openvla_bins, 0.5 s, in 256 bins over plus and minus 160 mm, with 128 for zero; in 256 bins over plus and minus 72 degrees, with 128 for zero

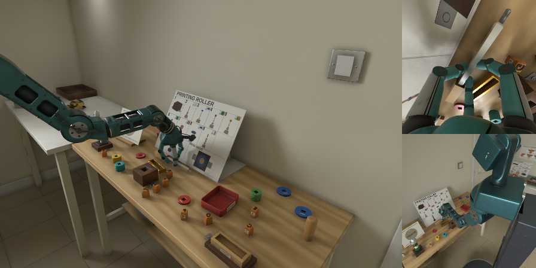R -117 114 1068, 3 89 45, -70 34 -62, 24, tips 0 -10 152, 21 12 151, -23 14 152. Base. Camera 1351, 2 -91 -41

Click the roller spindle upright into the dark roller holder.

109 84 81 127 105 77 15 128 128 128 128 128 128 128 128 128 128 128 128
